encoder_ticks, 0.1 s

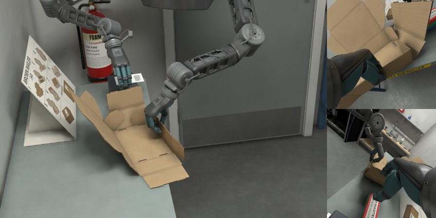R joints 68 50 -85 119 40 -50 46, 504 -69 958, 12 8 -99, 80 58 15, 66, tips 16 6 124, 21 87 125, 4 87 125, -13 88 122. L joints 52 25 -58 71 64 -59 -19, 632 98 859, -5 6 -100, -62 78 7, 0, tips 15 -35 123, 21 -46 124, 6 -47 124, -13 -47 122. Torso joints 382. Base. Camera 2157 675 1897, -81 -29 -51, -31 95 -5
2819,2616,1075,3407,2506,1478,2568,66,16,6,124,21,87,125,4,87,125,-13,88,122,2638,2336,1388,2854,2776,1380,1832,0,15,-35,123,21,-46,124,6,-47,124,-13,-47,122,382,0,0,2048

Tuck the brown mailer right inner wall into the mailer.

2871,2680,1046,3342,2741,1594,2285,66,16,6,124,21,87,125,4,87,125,-13,88,122,2613,2341,1373,2941,2644,1379,2064,0,20,-72,104,17,-23,110,5,-36,118,-11,-41,119,382,0,0,2048
